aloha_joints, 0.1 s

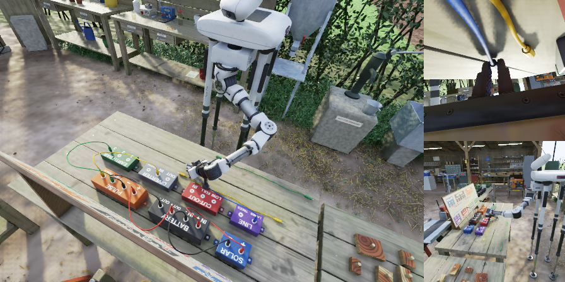R joints -68 75 98 95 -122 -82 -88, 660 13 21, -31 -67 -67, 91 -42 -1, 12. Torso joints 662. Base. Camera 1208 311 854, -67 -24 -71, -42 90 9
[-1.188, 1.308, 1.719, 1.665, -2.133, -1.433, -1.544, 0.11, 0.662, 0.000, 0.000, 0.000]

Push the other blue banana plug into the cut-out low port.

[-1.200, 1.364, 1.673, 1.733, -2.120, -1.439, -1.558, 0.00, 0.662, 0.000, 0.000, 0.000]
